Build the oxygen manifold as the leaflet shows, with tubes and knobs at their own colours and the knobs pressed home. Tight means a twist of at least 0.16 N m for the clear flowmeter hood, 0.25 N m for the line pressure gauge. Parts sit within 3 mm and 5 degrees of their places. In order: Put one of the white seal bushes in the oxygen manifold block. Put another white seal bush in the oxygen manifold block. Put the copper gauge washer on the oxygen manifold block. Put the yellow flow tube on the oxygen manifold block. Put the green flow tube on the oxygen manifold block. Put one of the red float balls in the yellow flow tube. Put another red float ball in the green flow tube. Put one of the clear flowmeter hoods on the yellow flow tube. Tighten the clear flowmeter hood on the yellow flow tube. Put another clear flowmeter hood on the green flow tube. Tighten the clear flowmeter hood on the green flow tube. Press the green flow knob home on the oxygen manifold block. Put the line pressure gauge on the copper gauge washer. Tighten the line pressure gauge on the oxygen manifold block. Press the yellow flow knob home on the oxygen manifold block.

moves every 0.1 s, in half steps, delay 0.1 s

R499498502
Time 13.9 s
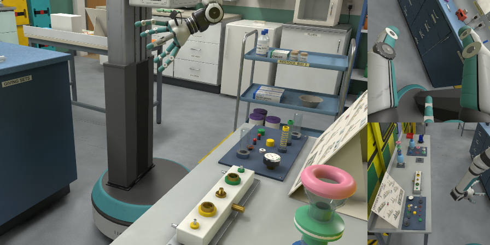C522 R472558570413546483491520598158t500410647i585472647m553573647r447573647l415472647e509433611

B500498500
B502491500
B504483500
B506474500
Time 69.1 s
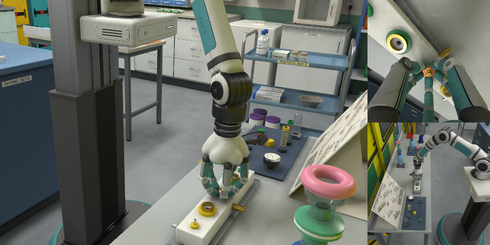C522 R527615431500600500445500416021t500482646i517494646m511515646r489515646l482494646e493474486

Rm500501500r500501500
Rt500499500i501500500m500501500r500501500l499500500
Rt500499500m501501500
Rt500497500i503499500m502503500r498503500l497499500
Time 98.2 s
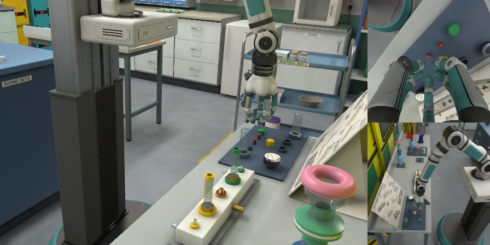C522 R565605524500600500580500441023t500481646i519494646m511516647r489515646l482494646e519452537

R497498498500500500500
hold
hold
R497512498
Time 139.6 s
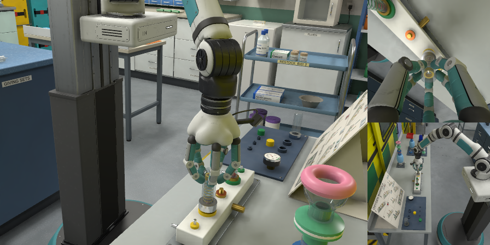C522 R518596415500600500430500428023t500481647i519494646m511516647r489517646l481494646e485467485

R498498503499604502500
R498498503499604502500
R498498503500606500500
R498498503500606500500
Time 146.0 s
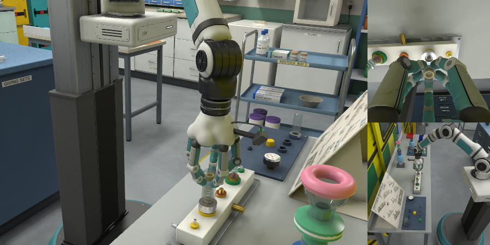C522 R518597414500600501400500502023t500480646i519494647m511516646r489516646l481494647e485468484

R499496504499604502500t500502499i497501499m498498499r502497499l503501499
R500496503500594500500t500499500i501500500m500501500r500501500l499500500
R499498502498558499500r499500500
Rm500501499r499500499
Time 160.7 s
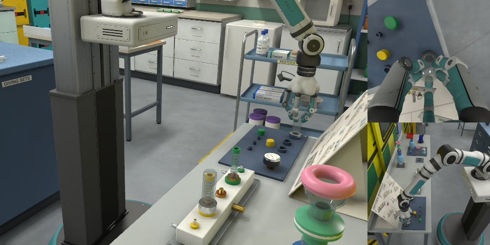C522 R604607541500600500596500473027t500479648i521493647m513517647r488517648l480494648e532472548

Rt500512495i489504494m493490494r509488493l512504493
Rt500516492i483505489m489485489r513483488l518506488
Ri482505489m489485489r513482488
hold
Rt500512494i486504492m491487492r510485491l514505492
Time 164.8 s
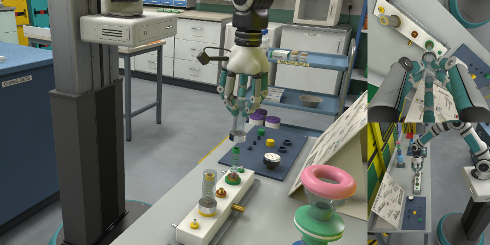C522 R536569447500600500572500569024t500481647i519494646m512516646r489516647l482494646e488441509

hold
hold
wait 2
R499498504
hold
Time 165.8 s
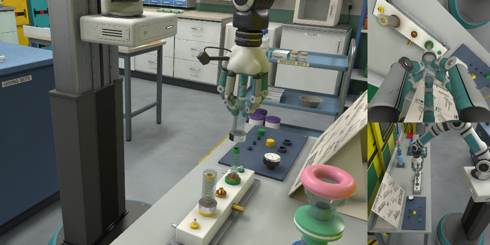C522 R537569447500600500571500570024t500481647i519494646m512516646r489516647l482494646e488441509

R500542500500464500500
R498532499500464500500
R497528500498462499500
R498530503498462499500
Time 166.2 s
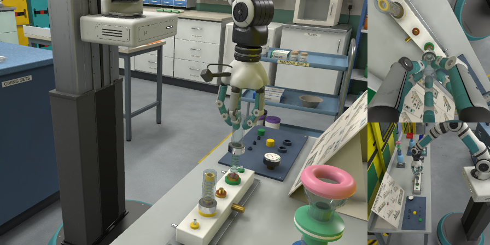C522 R537578447499600500549500587024t500481647i519494646m512516646r489516647l482494646e491445506

R498544503500464500500
R499556502500464500500
R499556502500464500500
R499546502500466500500
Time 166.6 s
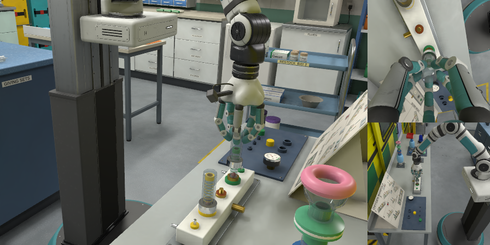C522 R537590447499600500520500598024t500481647i519494646m512516646r489516647l482494646e494452501

R499532502498478499500
R498520503
R498510503
R497506500i483504490l516507490
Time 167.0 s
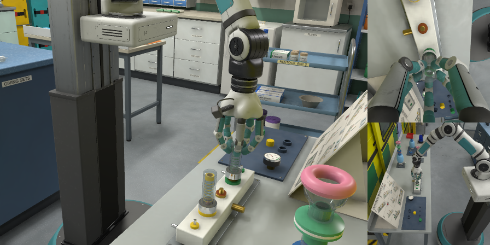C522 R537595448500600500510500599024t500481647i519494646m512516646r489516647l482494646e496455500

R500502500
hold
hold
R499502502500544500500
R499502502501590498500
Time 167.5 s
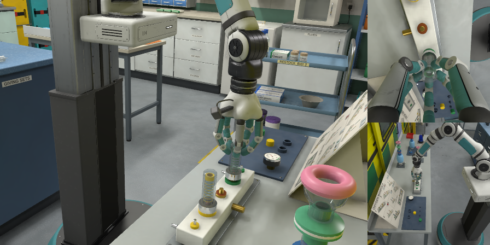C522 R536596448500600499510501599024t500481647i519494646m512516646r489516647l482494646e496455499

R497502500501606498500
R496502502500606500500
R498502503500606500500
R498502503500608500500i483506490r510482489l516505491
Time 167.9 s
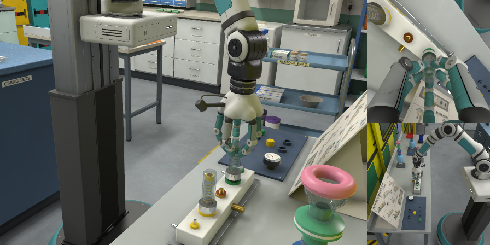C522 R536596448500600500572500569024t500481647i519493646m513516646r489517647l482495646e496455499

R498502503500610500500
R498502503501610498500
R498502503501608498500
R498502503502608501500
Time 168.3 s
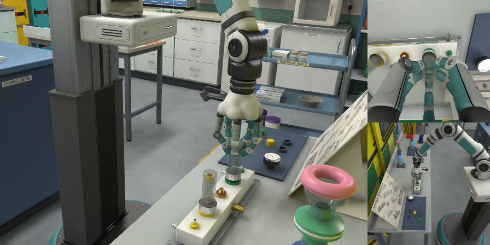C522 R536596448500600499600500497024t500481647i519493646m513516646r489516647l482495646e496455499

R499502502502606501500m487487491l516505491
R499500502500604500500
R499500502498604499500
R499500502498606499500
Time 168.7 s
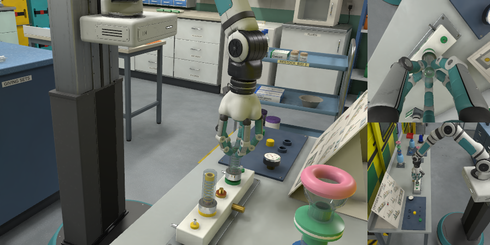C522 R536596448500600500569500428024t500481647i519494646m512516646r489516647l482494646e496455499

R499500502501606498500
R499500502501604498500
R499500502500604500500
R499500502500604500500
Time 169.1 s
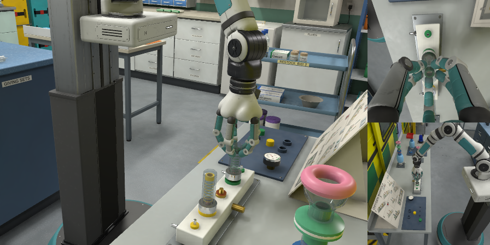C522 R536596448500600500499500400024t500481647i519494646m512516646r489516647l482494646e496455499

R499500502500604500500
R497500500500604500500
R497500500500604500500
R497500500498604499500
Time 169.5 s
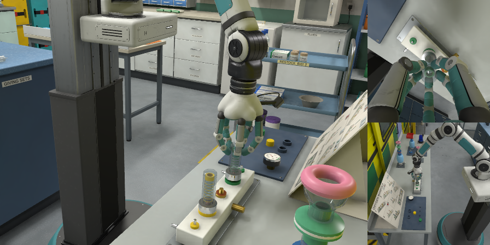C522 R536596448500600500430500429024t500481647i519494646m512516646r489516647l482494646e496455499

R497500500498604499500
R497500500500604500500
R497500500500602500500t500510495i488504494m492490493r508487492l512504494
R497500500500602500500t500503498i496501498m497497498r502496498l504501498
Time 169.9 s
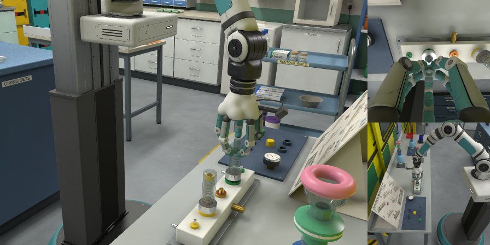C522 R536596448500600500400500499024t500481647i519494646m512516646r488516647l482494646e496455499

R497500500500596500500t500499500i501500500m500501500r500501500l499500500
R497500500500562500500m500501500
Ri501500500m500501500r500501500
Rt500499500m500501500r499500500l500500499
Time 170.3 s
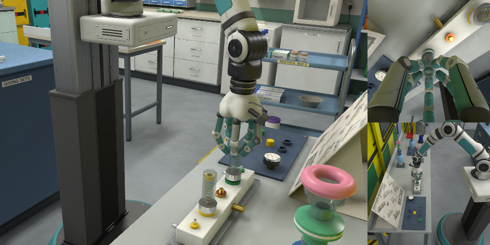C522 R536596448500600500419500558027t500479647i521493646m513517647r488518647l480494647e496455499

Rt500497500i503499500m502503500r498502500l497499500
Rt500493499i506498500m503505500r496505499l494498500
R499498502500496500500m503504500r497504499l494497500
R499498502500460500500t500497499i503499500m501501500r498502499l497499500
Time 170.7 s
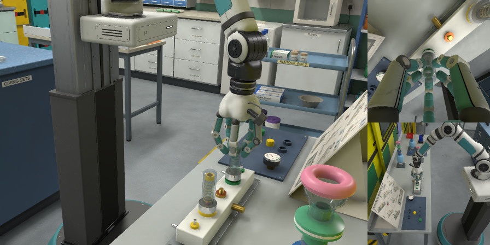C522 R536596448500600500420500559033t500476647i523492646m514520647r486520647l477493646e496455499

R499498502500420500500i500500501
R499498502500400500500t500501500i499501500
R499498502500394500500
R499498502500394500500
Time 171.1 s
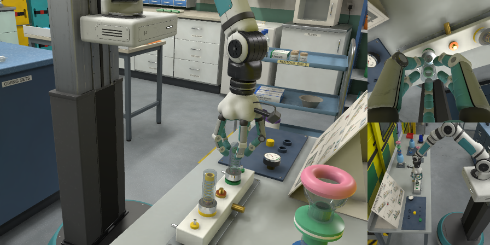C522 R536596448500600500401500515038t500473646i526491647m515521647r484522646l474492646e496455499

R499498502500394500500
R497498500500394500500
R497498500501394498500
R499498502501396498500
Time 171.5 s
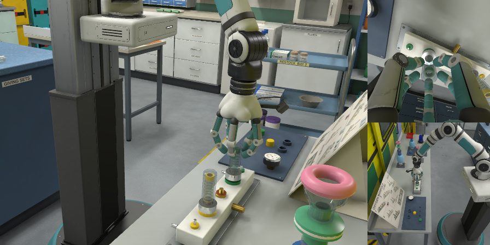C522 R536596448500600500420500440037t500473646i526492646m515521646r484522646l474492646e496455499

R500498500500396500500
R500498500500394500500
R499498502500394500500
R497498500500394500500
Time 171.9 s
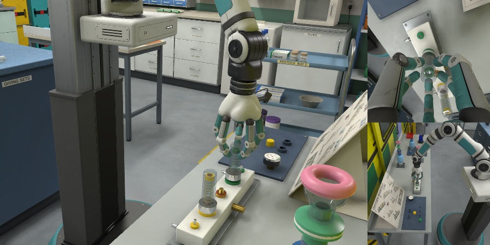C522 R536596448500600500486500401037t500473646i526492646m515521646r484522646l474492646e496455499

R497498500500394500500
R499498502500394500500
R499498502500394500500
R499498502500396500500
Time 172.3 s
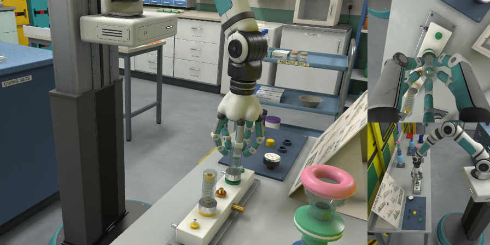C522 R536596448500600500561500421037t500473646i526492646m515521646r484522646l474492646e496455499

R499498502500396500500
R499498502500394500500
R499498502500394500500
R499498502500394500500
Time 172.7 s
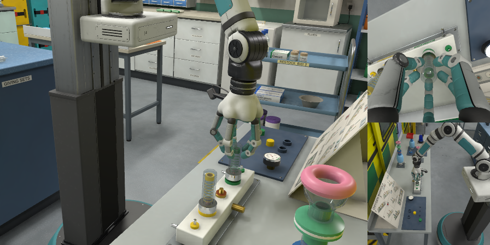C522 R536596448500600500599500487037t500473646i526492646m515521646r484522646l474492646e496455499

R499498502500394500500
R499498502500394500500
R497498500500394500500
R497498500500396500500
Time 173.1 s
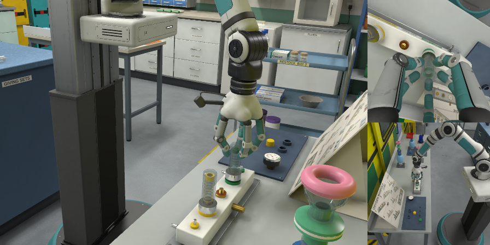C522 R536596448500600500579500561037t500473646i526492646m515521646r484522646l474492646e496455499

R499498502500410500500t500504500i497501500m498497500r502497500l504501500
R499498502500430500500i496501500m497496500
R499498502500464500500t500505500i496501500m497496500r502497500l505501500
R499498502500500500500t500505500i496501500m497496500r502497500l505501500
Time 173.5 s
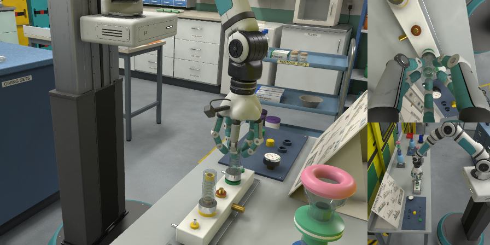C522 R536596448499600500521500598031t500477646i523493646m514519647r486520646l477493647e496455499

R499498502500544500500t500505500i496501500m497496500r502497500l505501500
R499500502500580500500t500499500i496501500m499500500r503497500l505502500
R497500500498600499500i498501500m499500499r503496500l500500499
R497500500498604499500t500504499i497501499m496496498r501498499l504501498
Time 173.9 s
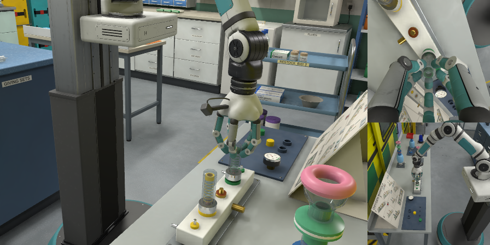C522 R536596448499600500549500587027t500479647i520493647m513517648r487517647l480494647e496455499

R498500503500606500500t500510496i491503495m492490494r505493495l511502494
R499500502500606500500t500514494i484506491m488485491r509487491l518505491
R499500502500606500500t500514493i483507490m487483489r510485490l520505489
R499498502501604498500
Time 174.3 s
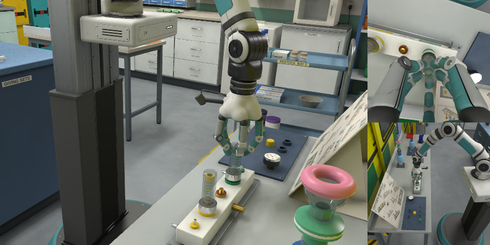C522 R536596448500600500596500527024t500480647i519493646m512516647r489517646l480495647e496455499

R497498500501604498500
R497498500500606500500
R499498502500606500500
R499498502500604500500
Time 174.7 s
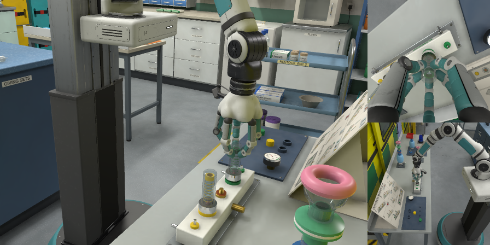C522 R536596448500600500587500451024t500481647i518493646m512516647r489517646l481496646e496455499

R499498502500604500500
R499498502500606500500
R497498500500606500500
R497498500500604500500
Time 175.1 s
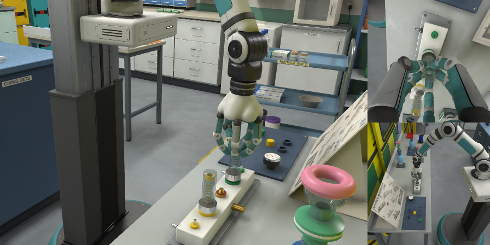C522 R536596448500600500528500404024t500481647i518493646m512516647r489517646l481496646e496455499

R499498502500604500500
R499498502500606500500
R499498502500606500500i485508490m487484488r508486491l520503489
R499498502499606502500
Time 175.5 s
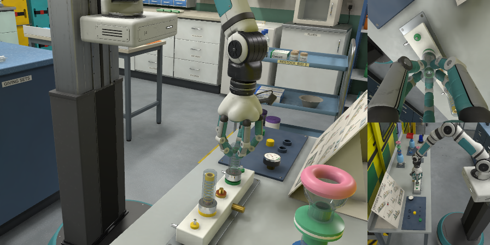C522 R536597448500600500443501418024t500481647i518493646m512516647r489516646l481496646e496456499

R499498502499604502500
R499498502500604500500
R496498502498606499500
R496498502498606499500i486507493m489485490r508487493l518503491
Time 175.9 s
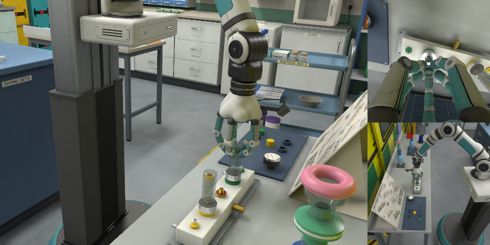C522 R536597448500600500404500472023t500481647i518493646m512516647r489516646l481495646e496456499

R499498502500604500500t500506497i494503497m495493496r504494497l508502496
R499498502500604500500t500500499i500500499m500500501r500501500l500501500
R499498502500574500500t500499500i500500499m500501500l499500500
R499498502500532500500i501500500r499500500
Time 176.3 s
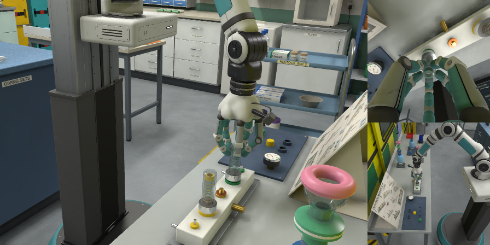C522 R536597448500600500412500548025t500480647i519493646m512517647r489517646l480496647e496455499

Rt500499500m500501499r499500500l500499500
Rt500498500i502500500r498501500l499499500
Rt500494499i505499499m503505499r496504499l495497499
Rt500495500i506499500m503504500r496504500l495496500
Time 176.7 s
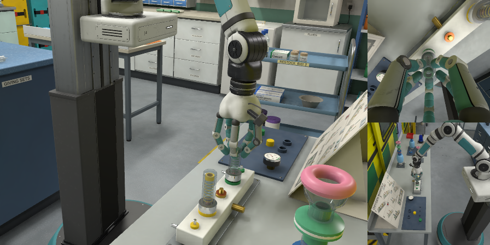C522 R536597448500600500420500560029t500478647i521492646m513518647r488518646l478495647e496455499

R497498500500468500500t500497500i504500501m502503500l497497500
R497498500500426500500i501500501r499501501l499499500
R499498502500402500500
R499498502500396500500
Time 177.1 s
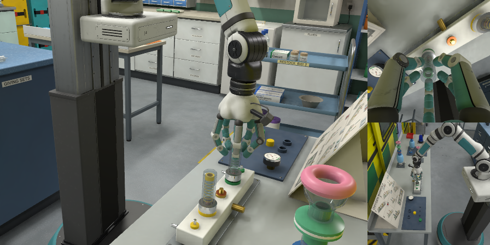C522 R536597448500600500407500537038t500473647i526492647m515521647r484522646l475492647e496455499

R499498502500394500500
R499498502500394500500
R499498502500394500500
R499498502500394500500
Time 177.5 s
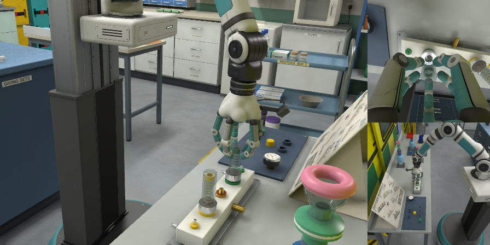C522 R536597448500600500408500460038t500473647i525492647m516522647r484522647l475492646e496455499

R497498500500394500500
R497498500500394500500
R499498502501396498500
R499498502501396498500
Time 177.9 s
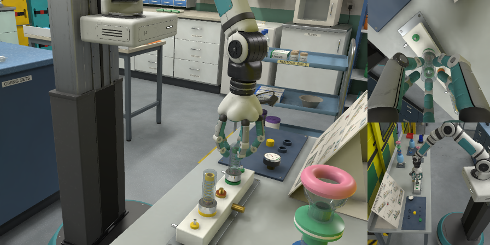C522 R536597448500600500464500407038t500473647i525492647m516522647r484522647l475492646e496455499

R499498502500394500500
R499500502500394500500
R499498502500394500500
R497498500500394500500
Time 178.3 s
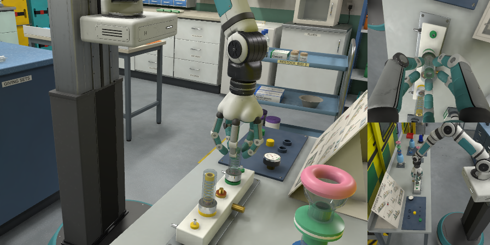C522 R536597448500600500540500408038t500473647i525492647m516522647r484522647l475492646e496456499

R497498500500394500500
R499498502500396500500
R499498502500396500500
R499498502500394500500
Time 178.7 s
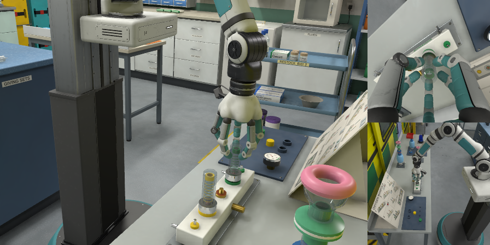C522 R536597448500600500593500464038t500473647i525492647m516522647r484522647l475492646e496456499

R499498502498394499500
R499498502498394499500
R499498502500394500500
R499498502500394500500
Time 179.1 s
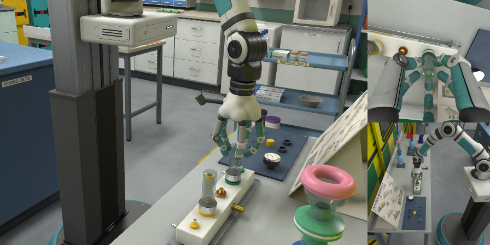C522 R536597448500600500591500541038t500473647i525492647m516522647r484522647l475492646e496455499

R499498502500394500500
R497498500500406500500t500504500i497501500m498497500r502497500l503501500
R497498500500426500500t500505500i495502500m497496500r503496500l504501500
R499498502500458500500t500505500m497496500r503496500l505501500
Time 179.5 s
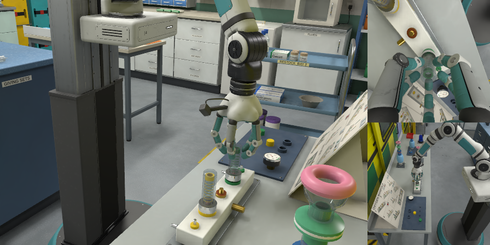C522 R536597448500600500538500593037t500474647i525492647m515521647r485521647l475492646e496456499

R499498502500492500500t500505500i495502500m497495500r503495500l505501500
R499498502500534500500t500505500i495502500m497495500r503495500l505501500
R499498502500574500500t500500499i499500500m497495500r501499500l501500500
R499500502500598500500t500505497i493502496m495494496r504494496l506502496
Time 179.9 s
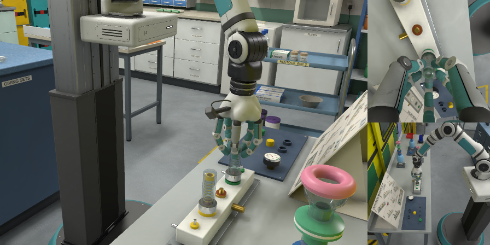C522 R536596448500600500538500593026t500479648i520493648m513516648r488517648l480493647e496455499

R499500502500604500500t500510495i487505492m491489492r508488492l513504493
R497500500500604500500t500515493i482507489m488486488r511484489l518506489
R497498500500606500500l518505490
R497498500500606500500t500513493r510484490
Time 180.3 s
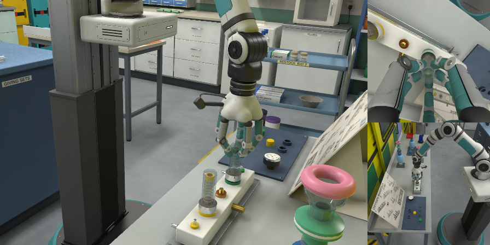C522 R536597448500600501587500549024t500480647i519494646m511515647r489517646l481494646e496456499

R499498502499604502500
R499498502499604502500i483505491r509484490l517505491
R497498500500606500500
R497498500500606500500
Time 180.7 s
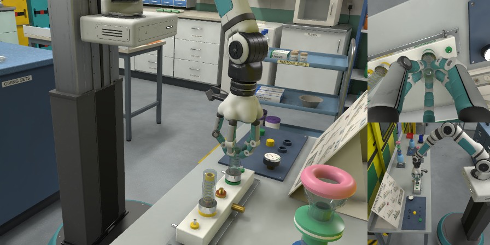C522 R536597448499600500596501474024t500480646i519494646m511516646r489517646l481494646e496456499

R497498500500606500500
R497498500498604499500
R497498500498604499500
R497498500500606500500
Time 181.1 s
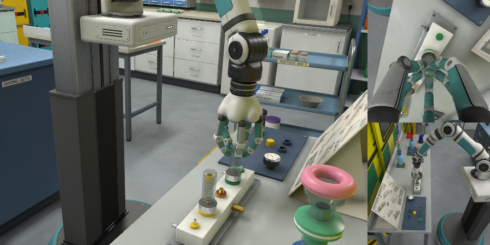C522 R536597448500600500549500413024t500480646i519494646m511516646r489517646l481494646e496456499

R497498500500606500500
R496498502500606500500
R498496503500604500500
R498498503500604500500
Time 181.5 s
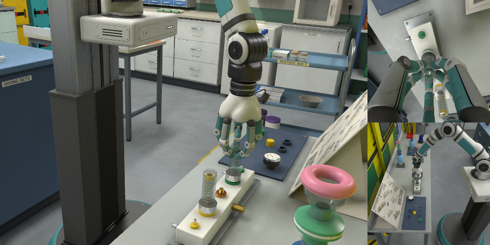C522 R536597448500600500473500404024t500480646i519494646m511515646r489517646l481494646e496456499

R498498503500606500500
R498498503500606500500i483504490r508483490
R499498502500604500500
R498498503500604500500
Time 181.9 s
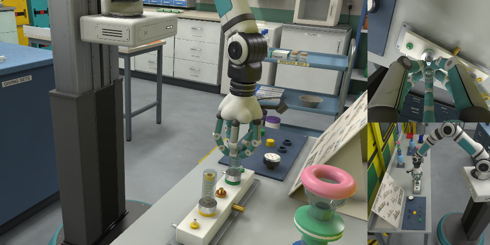C522 R536597448500600500413500451024t500480646i519494646m511515646r489516646l481494646e496456499

R498498503500606500500
R499498502500606500500t500507497i491502496m494493496r504491496l509503496
R499498502500606500500t500501500i499500500m500500501r501500500l500501500
R499498502499582502500t500499500i501500500m500501500r500501500l499500500
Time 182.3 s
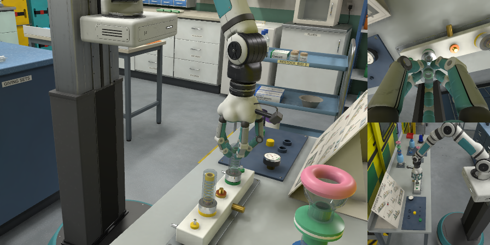C522 R536597448500600500404500526024t500480646i519494646m511516646r488516647l481494646e496456499

R499498502499540502500m500500499
Rt500499499i500500499m500501499r499500499l500499499
Ri501500499l499499499
Rt500496500i504499500m502504500r496503500l496498500
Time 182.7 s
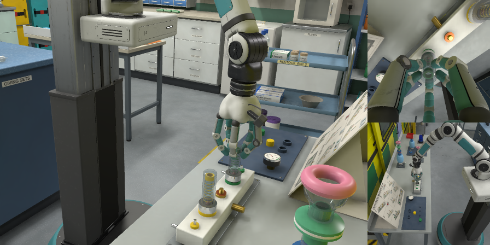C522 R536597448500600500420500560028t500478647i521493646m513517647r488519647l479493646e496456499

Rt500495500i505499500m503504500r496504500l496498500
R499498502500480500500t500497500r497503500
R499498502500438500500m501502500r499501500
R499498502501406498500
